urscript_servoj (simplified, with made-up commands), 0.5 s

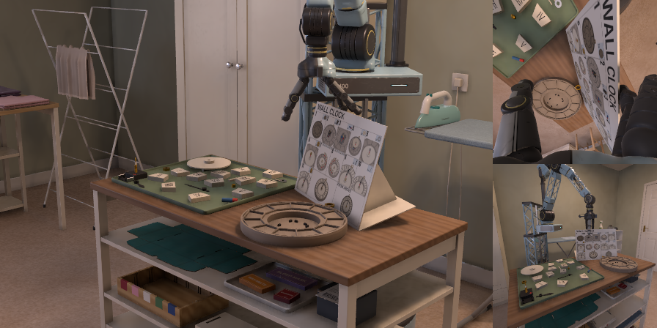R joints 32 23 10 119 -6 39 -108, 565 -222 281, 0 0 -100, 0 100 0, 152, tips 0 -91 177, 30 122 160, 0 91 178, -30 124 157. Torso joints 628. Base. Camera 2711 -592 708, -96 7 -26, 7 100 0
servoj([0.5663, 0.3994, 0.1779, 2.0763, -0.1081, 0.6752, -1.8900])
rq_move(0)
set_thumb([0.000, -0.091, 0.177])
set_index([0.030, 0.122, 0.160])
set_middle([0.000, 0.091, 0.178])
set_ring([-0.030, 0.124, 0.157])
set_torso([0.628])
set_base([0.000, 0.000, 0.0000])

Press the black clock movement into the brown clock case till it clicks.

servoj([0.7606, 0.4528, 0.1470, 2.0623, -0.0809, 0.6428, -2.0597])
rq_move(18)
set_thumb([0.000, -0.074, 0.175])
set_index([0.030, 0.124, 0.157])
set_middle([0.000, 0.090, 0.178])
set_ring([-0.030, 0.125, 0.157])
